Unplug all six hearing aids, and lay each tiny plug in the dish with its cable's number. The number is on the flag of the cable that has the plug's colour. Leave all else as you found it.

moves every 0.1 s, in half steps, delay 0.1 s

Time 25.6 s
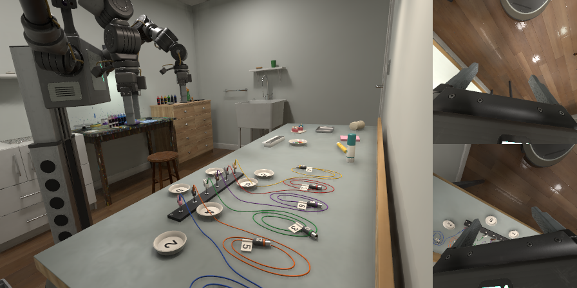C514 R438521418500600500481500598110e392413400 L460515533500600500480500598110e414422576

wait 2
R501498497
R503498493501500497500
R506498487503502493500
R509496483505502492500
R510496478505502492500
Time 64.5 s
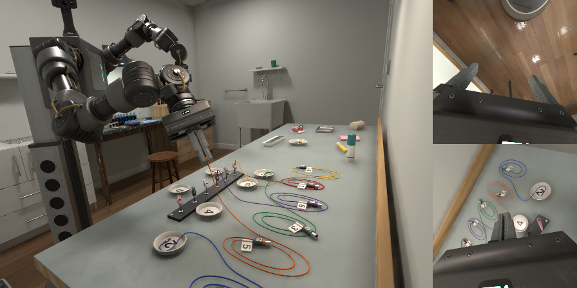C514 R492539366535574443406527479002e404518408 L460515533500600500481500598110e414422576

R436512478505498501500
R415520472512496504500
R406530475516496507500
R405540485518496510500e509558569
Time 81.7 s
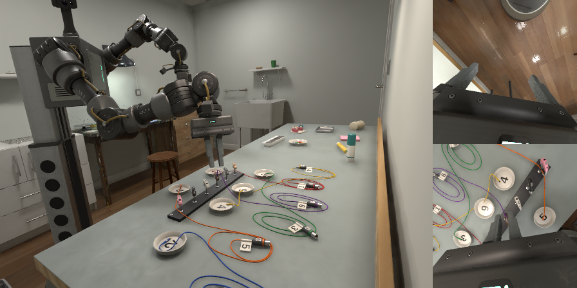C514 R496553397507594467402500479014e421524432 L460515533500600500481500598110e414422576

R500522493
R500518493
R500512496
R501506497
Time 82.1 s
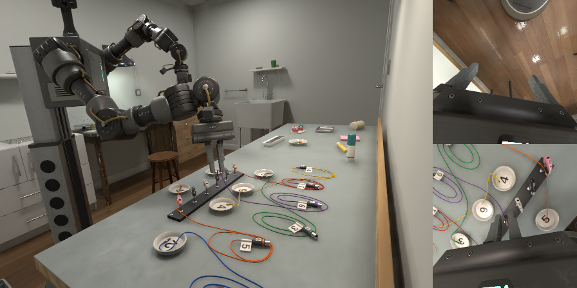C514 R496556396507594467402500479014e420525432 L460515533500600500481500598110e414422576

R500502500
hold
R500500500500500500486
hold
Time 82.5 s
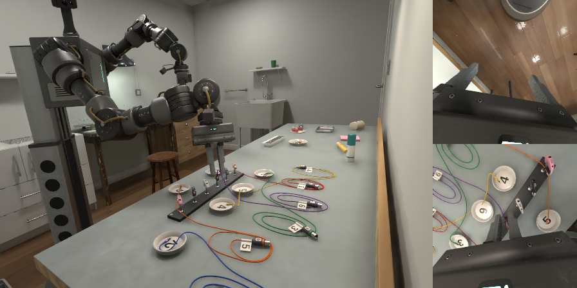C514 R496557395507594467402500479014e420525431 L460515533500600500481500598110e414422576

hold
hold
hold
R500496500
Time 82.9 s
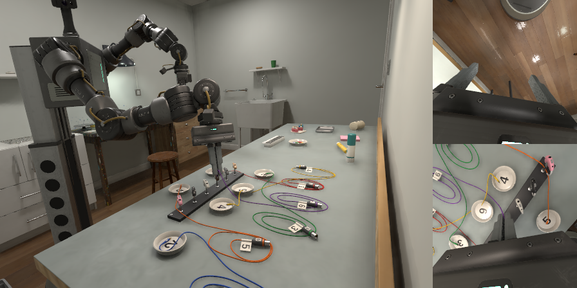C514 R496557395507594467402499479002e420524431 L460515533500600500481500598110e414422576

R499492498
R500488496
R501482495
R501476495
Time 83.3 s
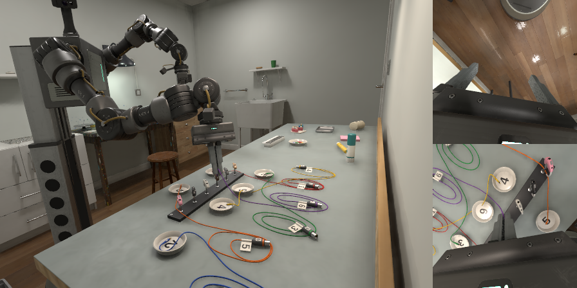C514 R496556395507594467402500478002e420524431 L460515533500600500481500598110e414422576

R501476495
R500484496
hold
hold
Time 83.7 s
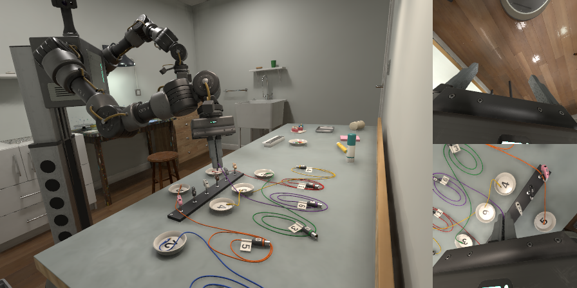C514 R497552394507594467402500478002e422522431 L460515533500600500481500598110e414422576

hold
hold
hold
hold
R504500502
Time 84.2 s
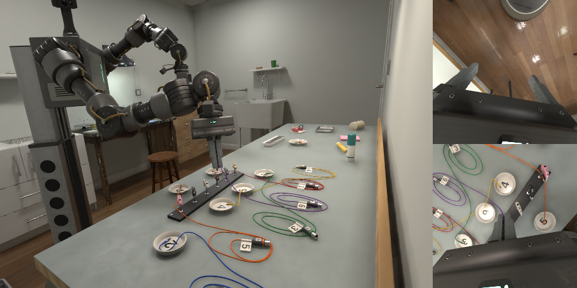C514 R497552394507594467402500479002e422522431 L460515533500600500481500598110e414422576

R508500502501502497500
R515500502502508496500
R518502503504514495500
R521502504508522493500
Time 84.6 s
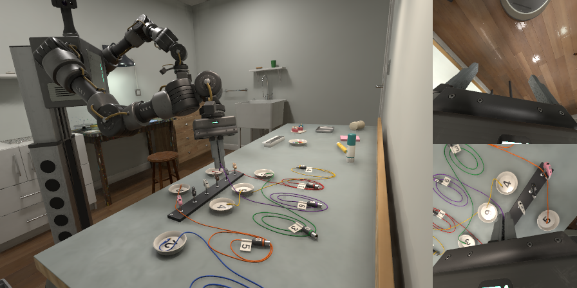C514 R499553394507594467402501482002e422521431 L460515533500600500481500598110e414422576

R521506504512528488500
R522506501512532486500
R519510500512534486500
R519510500512536486500
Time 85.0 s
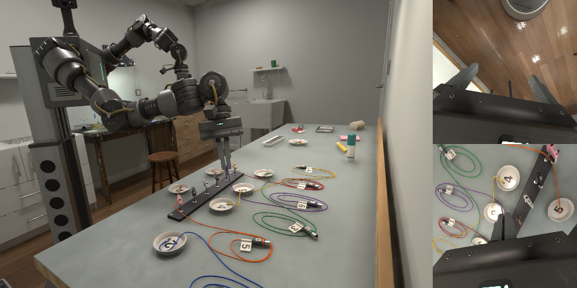C514 R503554394509596473400510502002e426518432 L460515533500600500481500598110e414422576

R517512501513536487500
R518512499513536487500
R518514499512536486500
R515516498512536486500
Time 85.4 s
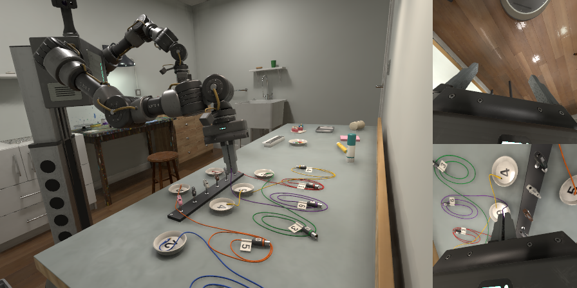C514 R507557394511597480406517528002e428515433 L460515533500600500481500598110e414422576

R515516498512536486500
R513516499513536487500
R512518500512536488500
R509518499512534488500
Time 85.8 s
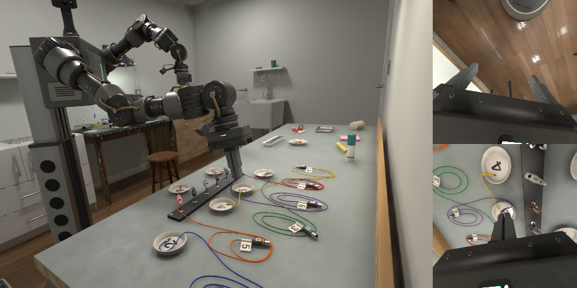C514 R510560394516598485418521553002e430514434 L460515533500600500481500598110e414422576

R508518498512532488500
R506520499510526489500e505502513
R506520499507520491500
R504518500502512496500
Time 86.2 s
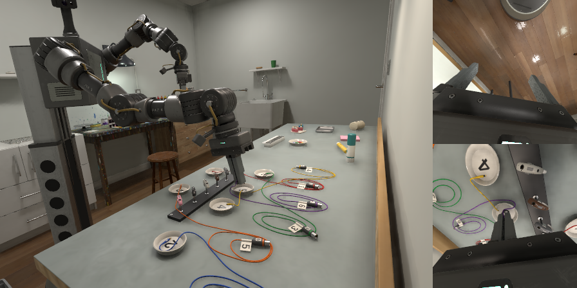C514 R511564394521597489432522570002e431514435 L460515533500600500481500598110e414422576

R503514498
R502510499
R499506498
R500502500
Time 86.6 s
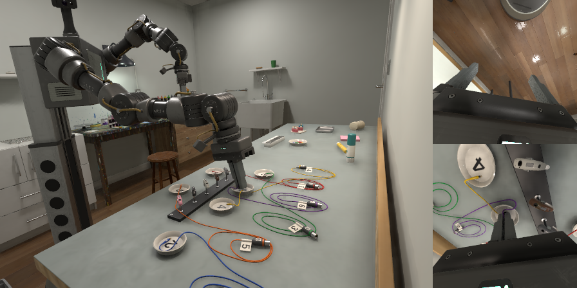C514 R512567393521597489435522573002e432513436 L460515533500600500481500598110e414422576

hold
hold
hold
R500500500500500500512
hold
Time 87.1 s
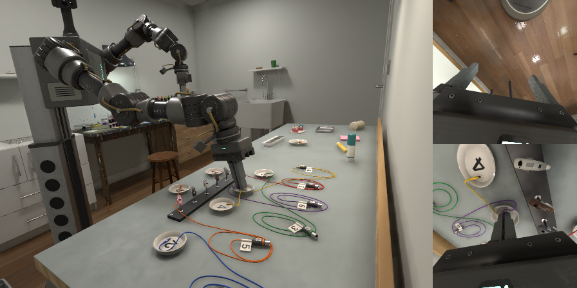C514 R512567393521597489435523573002e432513436 L460515533500600500481500598110e414422576

hold
hold
hold
hold
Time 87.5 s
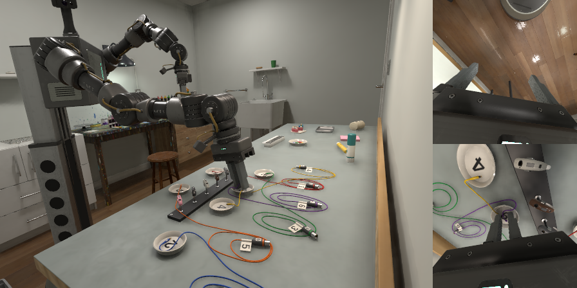C514 R512567393521597489435522573014e432513436 L460515533500600500481500598110e414422576

R497488502
R493470504
R487444505500500500540
R480414510500500500540
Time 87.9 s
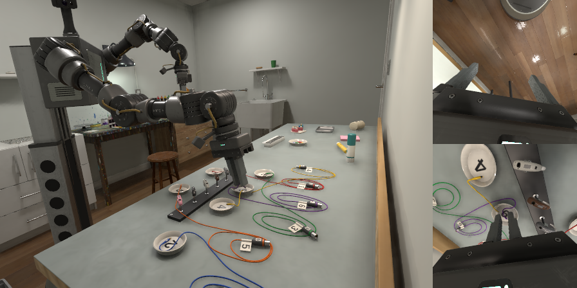C514 R511564394521597489435523573014e431514436 L460515533500600500481500598110e414422576

R476394514500500500540
R473388516500500500540
R474396515
R479410512
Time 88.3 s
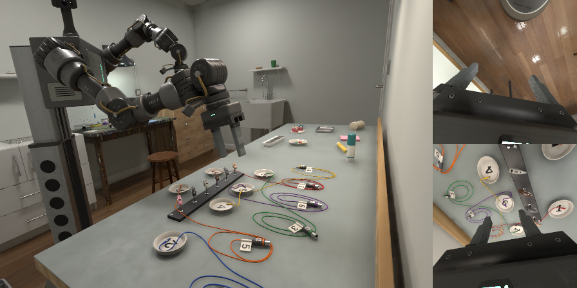C514 R506543396522597488435523573066e429516436 L460515533500600500481500598110e414422576

R486430511
R491454508
R493474504
hold
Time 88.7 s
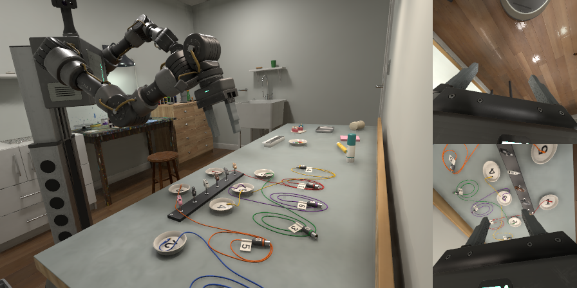C514 R504531398522597489435523573070e430514434 L460515533500600500481500598110e414422576

hold
hold
hold
R503514498501500502460
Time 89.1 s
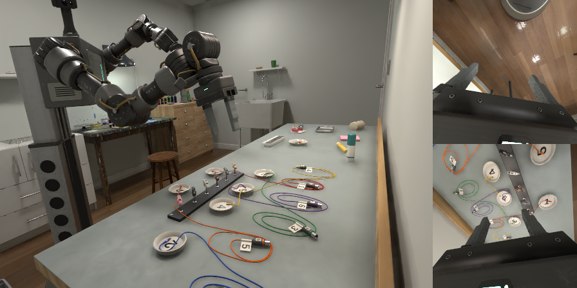C514 R503530398522597489435523573070e430514434 L460515533500600500481500598110e414422576

R509532495501500502460
R516556492502500503460
R522576489502498503460
R523586488503498505460
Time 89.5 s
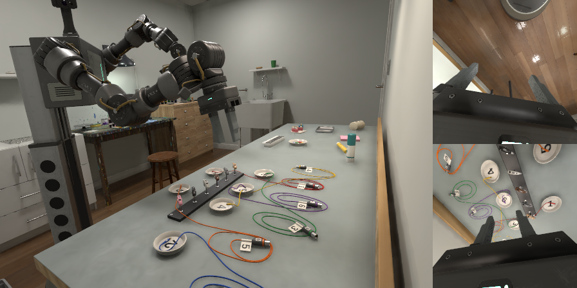C514 R506538397520598490435521573040e430514434 L460515533500600500481500598110e414422576

R523588488503500505467
R521586488500500504500
R517582490500500504500
R512562493
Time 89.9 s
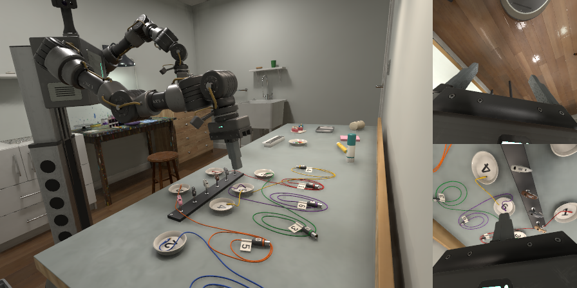C514 R510556394516598492433517573000e433511435 L460515533500600500481500598110e414422576

R507540496
R501528497
R498522497
R498520497
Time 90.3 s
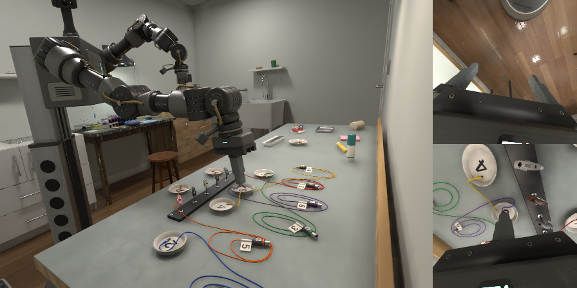C514 R511564394515599492433516573000e434507434 L460515533500600500481500598110e414422576

R498516497
R499512498
hold
R498494501
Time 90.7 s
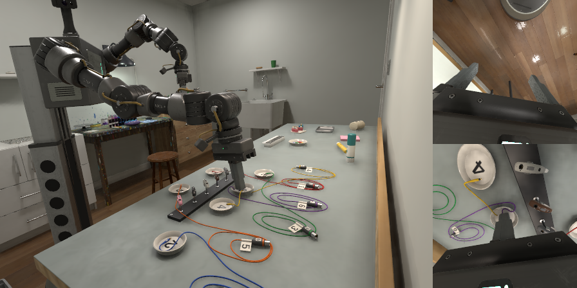C514 R511568393515599492433516573000e434507434 L460515533500600500481500598110e414422576

R497482502
R495464503499498498500
R490448503496494498500
R474438507496492498500
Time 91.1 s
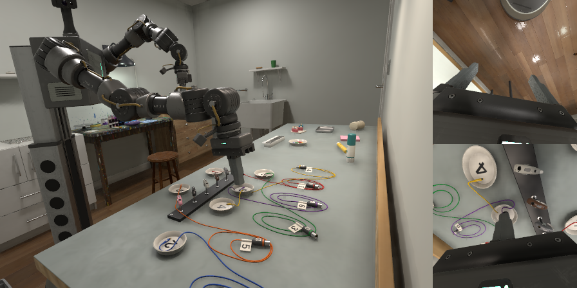C514 R510563393516598491433517572000e433509434 L460515533500600500481500598110e414422576

R452440513496490498500
R428458515493490497500
R413482515493490497500
R404502515495490499500
